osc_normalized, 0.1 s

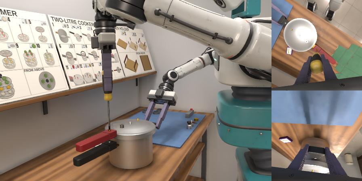R 392 -177 100, 24 66 -71, -94 34 0, 53. L 484 76 301, 0 0 -100, -46 89 0, 29. Base. Camera 194 789 412, 26 -95 -16, -97 -26 -3

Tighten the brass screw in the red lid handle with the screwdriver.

[0.000, 0.000, 0.000, 0.000, 0.000, 0.000, 0.32, 0.000, 0.000, 0.000, -0.002, -0.001, -0.342, 1.00, 0.000, 0.000, 0.000]
